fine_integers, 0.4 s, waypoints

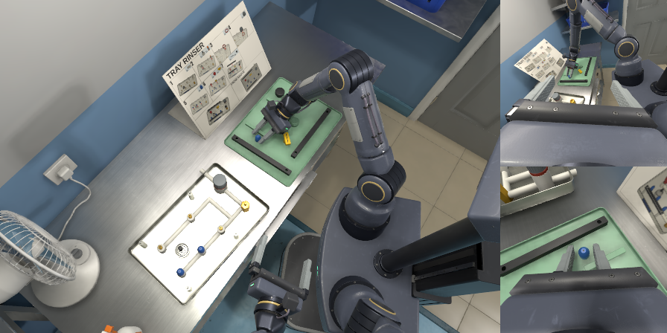R 459 -372 31, 54 50 -68, 68 -74 0, 36. L 321 99 376, -9 -94 -34, -92 21 -34, 110. Camera 390 261 1217, 6 -39 -92, -98 -20 2
45929,-37173,3127,-24611,-9562,-10661,3581,32102,9856,37635,11123,-18025,11908,11000

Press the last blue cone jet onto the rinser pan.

45974,-37163,3015,-24615,-9560,-10676,0,32112,9856,37633,11124,-18038,11907,11000
